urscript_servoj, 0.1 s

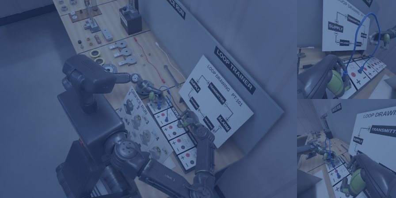R joints 70 66 -85 109 125 -36 0, 414 -132 169, -36 63 -69, 85 52 2, 16, tips 17 25 106, 17 69 108, 6 43 74, -10 40 66, -21 39 59. L joints 19 38 -38 101 93 -42 9, 417 42 71, -31 -78 -54, -91 40 -6, 1, tips 18 -36 106, 19 -58 107, 7 -45 62, -10 -44 56, -23 -42 50. Torso joints 457. Base. Camera -86 -566 1294, 32 47 -82, 82 -58 -1
servoj([1.2241, 1.1565, -1.4903, 1.9092, 2.1762, -0.6276, 0.0077]) # right
rq_move(211) # right
set_thumb([0.017, 0.025, 0.106]) # right
set_index([0.017, 0.069, 0.108]) # right
set_middle([0.006, 0.043, 0.074]) # right
set_ring([-0.010, 0.040, 0.066]) # right
set_little([-0.021, 0.039, 0.059]) # right
servoj([0.3380, 0.6701, -0.6594, 1.7620, 1.6195, -0.7394, 0.1502]) # left
rq_move(252) # left
set_thumb([0.018, -0.036, 0.106]) # left
set_index([0.019, -0.058, 0.107]) # left
set_middle([0.007, -0.045, 0.062]) # left
set_ring([-0.010, -0.044, 0.056]) # left
set_little([-0.023, -0.042, 0.050]) # left
set_torso([0.457])
set_base([0.000, 0.000, 0.0000])

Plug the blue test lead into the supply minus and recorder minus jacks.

servoj([1.2245, 1.1558, -1.4905, 1.9090, 2.1757, -0.6277, 0.0085]) # right
set_thumb([0.017, 0.024, 0.106]) # right
set_index([0.017, 0.070, 0.107]) # right
set_middle([0.006, 0.044, 0.074]) # right
servoj([0.3596, 0.6801, -0.6883, 1.7861, 1.5367, -0.7362, 0.1745]) # left
rq_move(255) # left
set_thumb([0.019, -0.057, 0.092]) # left
set_index([0.023, -0.036, 0.091]) # left
set_ring([-0.011, -0.044, 0.055]) # left
set_little([-0.022, -0.042, 0.051]) # left
